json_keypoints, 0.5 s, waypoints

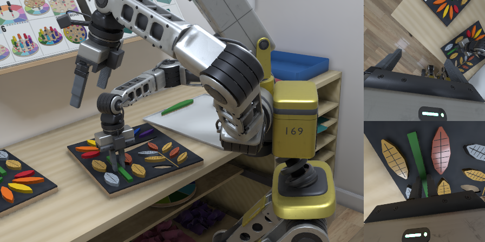R 458 24 36, 0 0 -100, -73 -68 0, 14. L 364 319 386, 40 -2 -91, -5 -100 0, 110. Base. Camera -46 1120 668, 24 -89 -38, -97 -23 -7
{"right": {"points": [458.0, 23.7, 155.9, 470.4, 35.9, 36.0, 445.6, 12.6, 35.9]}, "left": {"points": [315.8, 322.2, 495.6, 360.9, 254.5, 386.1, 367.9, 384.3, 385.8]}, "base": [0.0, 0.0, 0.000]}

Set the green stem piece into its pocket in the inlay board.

{"right": {"points": [458.2, 23.2, 154.5, 475.9, 40.2, 34.5, 440.1, 6.7, 34.5]}, "left": {"points": [316.2, 321.5, 495.4, 361.2, 253.7, 385.8, 368.3, 383.6, 385.6]}, "base": [0.3, 0.0, 0.000]}
